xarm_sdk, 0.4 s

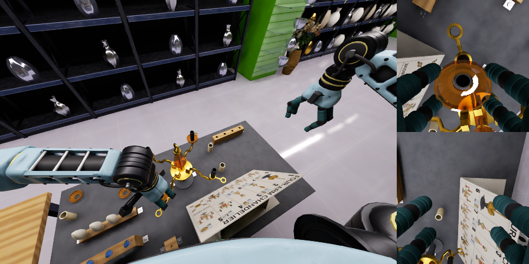R 399 -432 400, 0 0 -100, -94 -34 -1, 58, tips 18 -37 131, 19 37 131, -19 37 131, -19 -37 131. L 278 92 253, 2 -1 -100, 70 71 0, 41, tips 19 29 131, 19 -29 131, -19 -28 131, -19 29 131. Base. Head -10 50. Camera 129 -15 736, 63 -11 -77, -17 -98 0
right.set_servo_cartesian([399.2, -432.3, 400.0, -179.7, 0.2, -70.2])
right.set_gripper_position(443)
right.move_thumb(18.3, -37.4, 130.8)
right.move_index(18.6, 36.9, 131.1)
right.move_middle(-18.6, 37.5, 131.2)
right.move_ring(-18.6, -36.9, 130.8)
left.set_servo_cartesian([278.0, 92.4, 252.8, 180.0, 1.2, 135.3])
left.set_gripper_position(314)
left.move_thumb(19.3, 28.5, 130.5)
left.move_index(18.6, -28.9, 130.9)
left.move_middle(-18.6, -28.4, 130.8)
left.move_ring(-18.6, 28.5, 131.1)
base.move(0.0, 0.0, 0.0)
head.move(-10.0, 50.1)

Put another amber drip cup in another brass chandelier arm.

right.set_servo_cartesian([399.3, -432.6, 399.8, -179.7, 0.2, -70.2])
right.set_gripper_position(444)
right.move_thumb(18.3, -37.5, 130.8)
right.move_middle(-18.6, 38.2, 131.2)
right.move_ring(-18.6, -37.5, 130.8)
left.set_servo_cartesian([278.6, 91.9, 204.3, 179.7, 1.6, 135.3])
left.set_gripper_position(202)
left.move_thumb(19.1, 22.0, 129.1)
left.move_index(18.6, -16.4, 128.1)
left.move_middle(-18.6, -16.4, 128.0)
left.move_ring(-18.6, 16.0, 128.2)
base.move(0.0, -0.1, 0.0)
